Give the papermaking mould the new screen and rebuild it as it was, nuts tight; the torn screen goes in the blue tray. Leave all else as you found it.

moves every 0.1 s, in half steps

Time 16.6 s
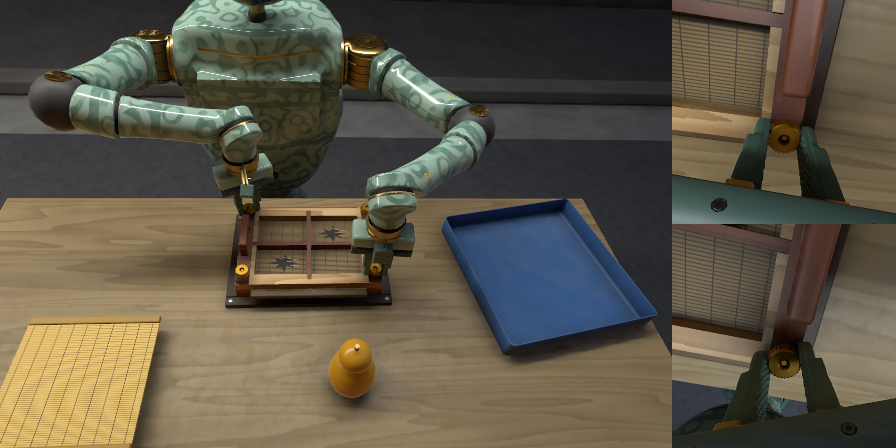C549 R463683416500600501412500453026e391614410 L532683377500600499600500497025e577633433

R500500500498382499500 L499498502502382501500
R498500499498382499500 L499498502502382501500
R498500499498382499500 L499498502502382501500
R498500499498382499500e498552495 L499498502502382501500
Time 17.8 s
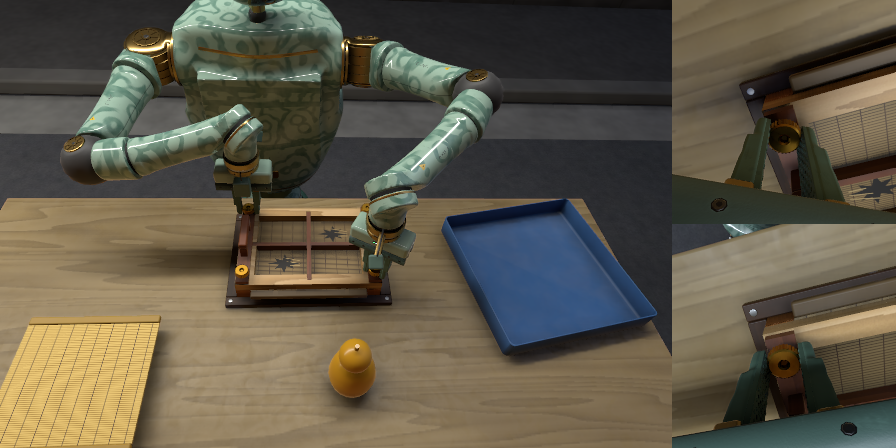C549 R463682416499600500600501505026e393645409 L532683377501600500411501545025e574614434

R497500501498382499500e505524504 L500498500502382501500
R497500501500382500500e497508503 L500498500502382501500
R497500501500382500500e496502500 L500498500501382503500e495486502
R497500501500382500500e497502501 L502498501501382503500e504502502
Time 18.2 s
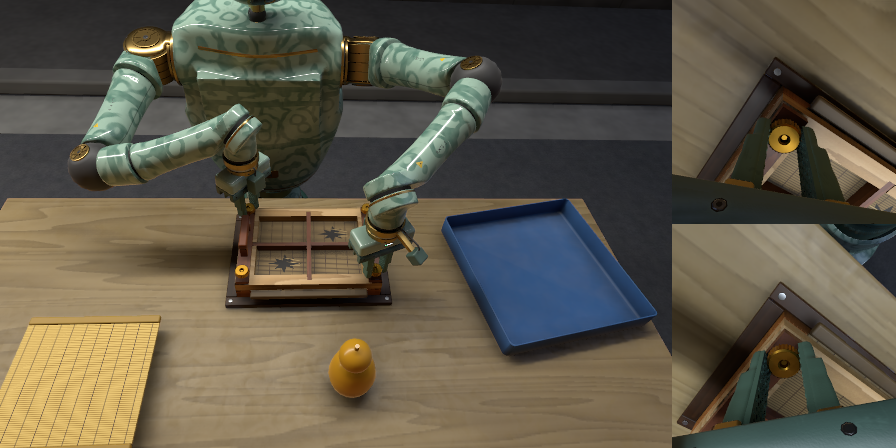C549 R463682416500600500549500587026e394648409 L531683377501600500414501448025e571609434

R497500501500382500500e496500500 L502498501501382503500e504504502
R498500504500386500500e497502501 L502498501499386502500e502500501
R497500503500408500500e497500501 L502498501499408502500
R498500504500432500512 L501498498499434502514
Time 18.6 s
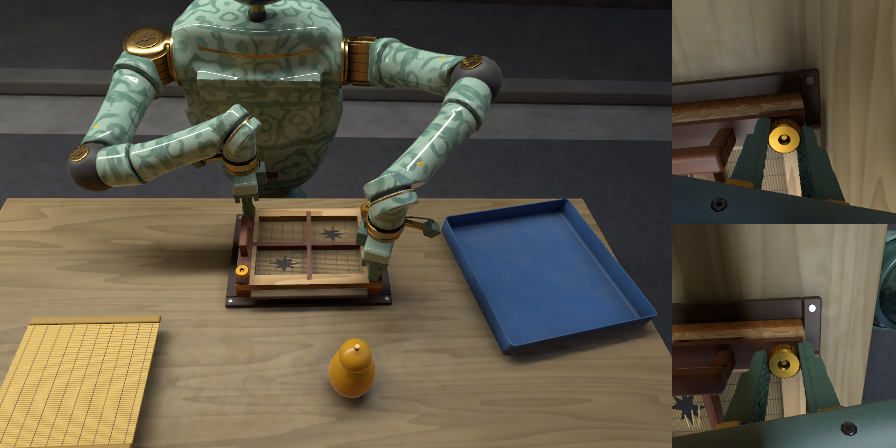C549 R463682415500600500470500595026e393648409 L531683377500600500479500402025e571608434

R498502504500464500500 L501498498499464502500
hold
R498502504500498500500
hold
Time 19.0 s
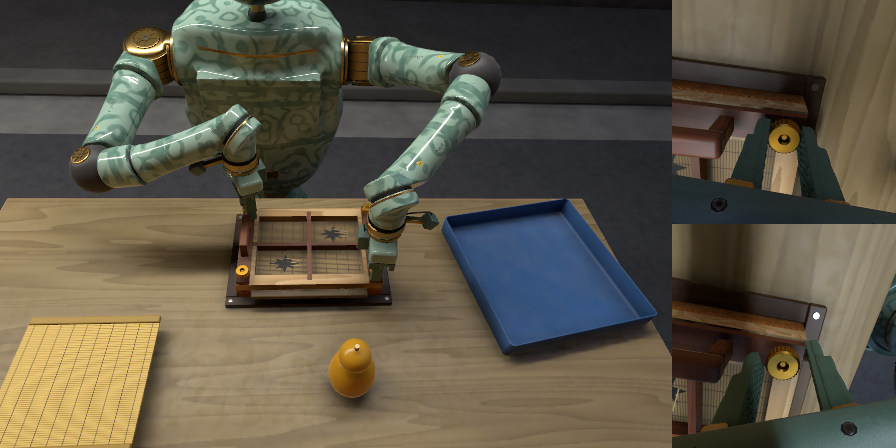C549 R463683416500600500454500589038e394650410 L531683377500600500496500400025e571607434

hold
hold
R499498502 L499498502500500500500
hold
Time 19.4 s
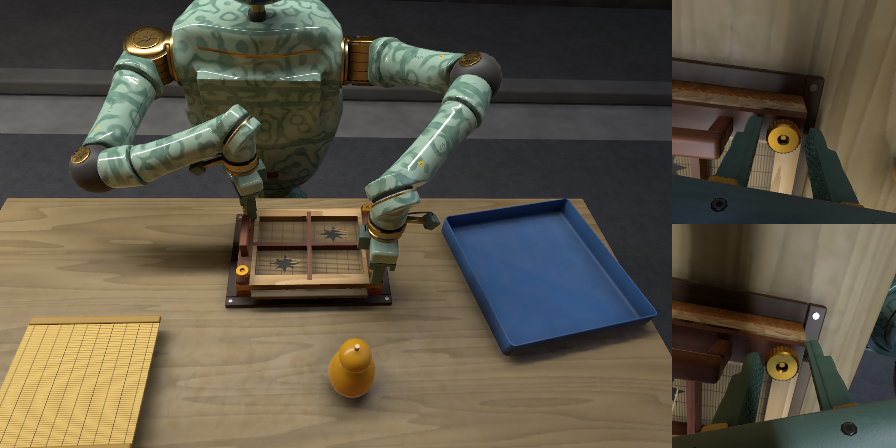C549 R463682416500600500454500589038e394650410 L532682377500600500495500400039e571607434

hold
hold
R500498500500526500500 L499500502500526500500
R500498500500554500500 L499500502500554500500
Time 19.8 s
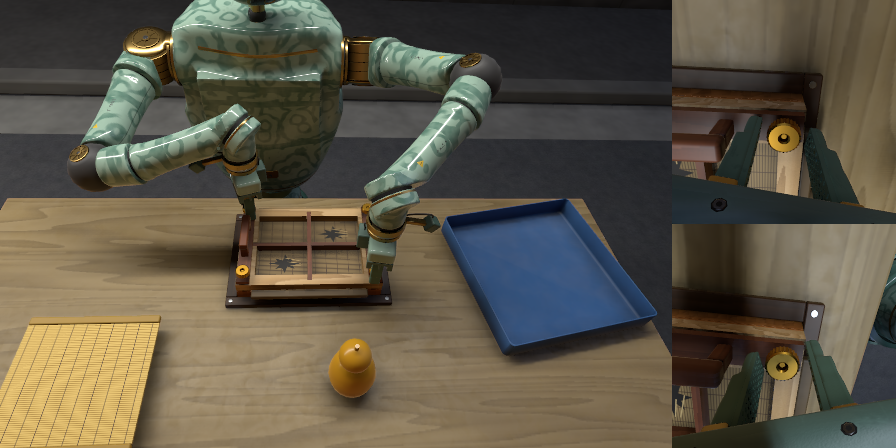C549 R463682416500600500461500592038e393649409 L531682377500600500488500401039e571607434

R500500500500584500500 L501500503500584500500
R502500501500606500500 L500498500500606500500
R499498502501616498500 L500500500500616500500
R499498502501618498500e490456498 L499500502497618501500
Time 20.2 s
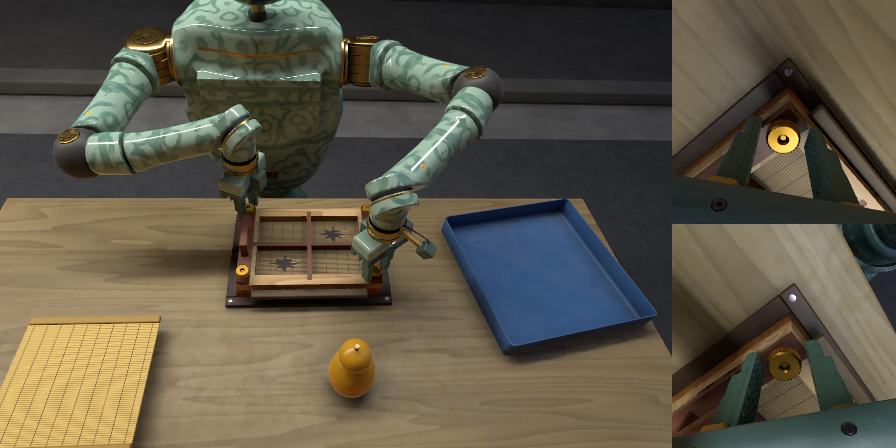C549 R463683416500600500534500594038e391639408 L532682377500600501424501435039e574613434

R500498500500618500500 L499500502497618501500
R502498501500616500500 L502498501500618500500
R500498500501618498500 L499498502500618500500
R499498502501618498500 L499500502498618499500
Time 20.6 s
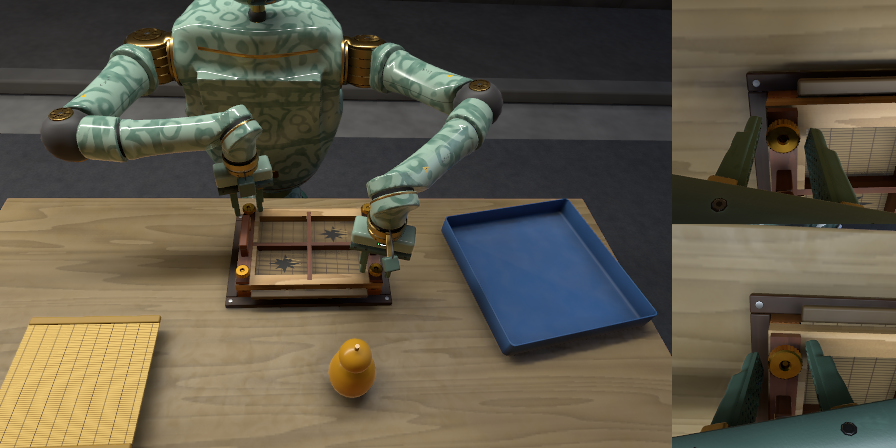C549 R463683416500600500598500521038e390629408 L531682377500600500405500530039e576620434

R499498502500618500500e503458503 L499500502498618499500
R501498503500618500500 L500500500500618500500
R500498500501618498500 L500500500500620500500
R500498500501618498500 L499500502498618499500
